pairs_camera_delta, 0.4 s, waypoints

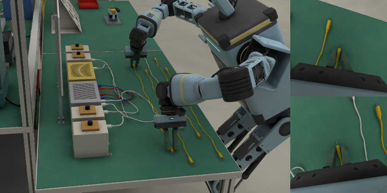R -59 -171 2230, -12 62 77, 98 -5 19, 17. L 97 186 1538, 6 100 3, -97 6 -22, 17. Base. Camera 868, 5 -89 -45

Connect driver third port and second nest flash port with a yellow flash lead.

R: position x=-1 y=+2 z=+0 rotation rx=+0.0 ry=-0.5 rz=-0.1 grip=-16 | L: position x=+0 y=+2 z=+1 rotation rx=+0.0 ry=-0.5 rz=-0.1 grip=-17 | base forward=+0 left=+0 turn_left=+0.0
